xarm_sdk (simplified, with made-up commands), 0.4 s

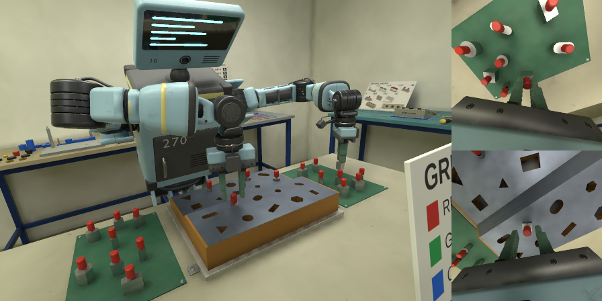R 490 -17 106, 0 0 -100, 33 94 0, 34. L 440 471 79, 0 0 -100, -78 63 0, 15. Base. Camera 945 -258 378, -85 43 -29, 47 88 -7
right.set_servo_cartesian([489.8, -16.7, 106.5, 179.9, -0.3, 160.6])
right.set_gripper_position(264)
left.set_servo_cartesian([440.1, 470.7, 79.1, 180.0, -0.1, -128.9])
left.set_gripper_position(117)
base.move(0.0, 0.0, 0.0)

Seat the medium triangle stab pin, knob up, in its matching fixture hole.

right.set_servo_cartesian([479.9, -44.9, 135.0, 179.8, -0.3, 167.1])
left.set_servo_cartesian([453.5, 404.9, 134.6, 179.8, 0.0, -125.7])
left.set_gripper_position(86)
base.move(-0.2, -0.1, 0.0)
